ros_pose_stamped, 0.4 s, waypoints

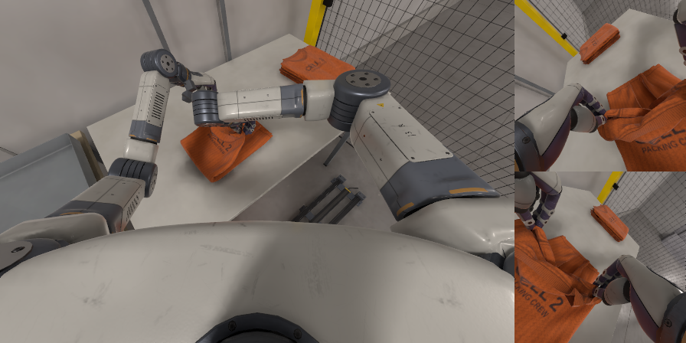R 528 61 980, 6 -3 -100, 82 -57 7, 0, tips 16 38 125, 21 52 126, 3 53 126, -12 47 122, -27 49 110. L 668 183 980, 4 -4 -100, -72 69 -6, 0, tips 13 -41 124, 19 -55 126, 4 -54 126, -13 -47 121, -28 -49 109. Base. Head 0 63. Camera 113 0 1461, 45 0 -89, 0 -100 0
right_pose: {position: {x: 0.5282, y: 0.0611, z: 0.9804}, orientation: {x: 0.887, y: 0.461, z: 0.017, w: 0.028}}
right_gripper: {position: 0.0000}
right_thumb: {thumb_x: 0.0156, thumb_y: 0.0380, thumb_z: 0.1251}
right_index: {index_x: 0.0213, index_y: 0.0525, index_z: 0.1263}
right_middle: {middle_x: 0.0028, middle_y: 0.0526, middle_z: 0.1259}
right_ring: {ring_x: -0.0124, ring_y: 0.0471, ring_z: 0.1219}
right_little: {little_x: -0.0271, little_y: 0.0493, little_z: 0.1096}
left_pose: {position: {x: 0.6676, y: 0.1830, z: 0.9797}, orientation: {x: -0.392, y: 0.920, z: -0.026, w: 0.010}}
left_gripper: {position: 0.0000}
left_thumb: {thumb_x: 0.0132, thumb_y: -0.0413, thumb_z: 0.1244}
left_index: {index_x: 0.0185, index_y: -0.0552, index_z: 0.1259}
left_middle: {middle_x: 0.0041, middle_y: -0.0538, middle_z: 0.1257}
left_ring: {ring_x: -0.0126, ring_y: -0.0470, ring_z: 0.1211}
left_little: {little_x: -0.0279, little_y: -0.0492, little_z: 0.1094}
base: {forward: 0.0000, left: 0.0000, turn_left: 0.000}
head: {pan: 0.001, tilt: 1.101}

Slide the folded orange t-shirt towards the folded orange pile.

right_pose: {position: {x: 0.5801, y: 0.0087, z: 0.9086}, orientation: {x: 0.887, y: 0.461, z: -0.010, w: -0.023}}
right_thumb: {thumb_x: 0.0196, thumb_y: 0.0767, thumb_z: 0.1050}
right_index: {index_x: 0.0187, index_y: 0.0290, index_z: 0.1151}
right_middle: {middle_x: 0.0052, middle_y: 0.0416, middle_z: 0.1205}
right_ring: {ring_x: -0.0130, ring_y: 0.0474, ring_z: 0.1212}
right_little: {little_x: -0.0275, little_y: 0.0498, little_z: 0.1096}
left_pose: {position: {x: 0.7201, y: 0.1299, z: 0.9085}, orientation: {x: -0.390, y: 0.920, z: 0.025, w: -0.008}}
left_thumb: {thumb_x: 0.0194, thumb_y: -0.0761, thumb_z: 0.1058}
left_index: {index_x: 0.0194, index_y: -0.0348, index_z: 0.1173}
left_middle: {middle_x: 0.0048, middle_y: -0.0439, middle_z: 0.1207}
left_ring: {ring_x: -0.0126, ring_y: -0.0469, ring_z: 0.1211}
left_little: {little_x: -0.0278, little_y: -0.0491, little_z: 0.1094}
base: {forward: -0.0001, left: 0.0001, turn_left: 0.000}
head: {pan: 0.000, tilt: 1.098}
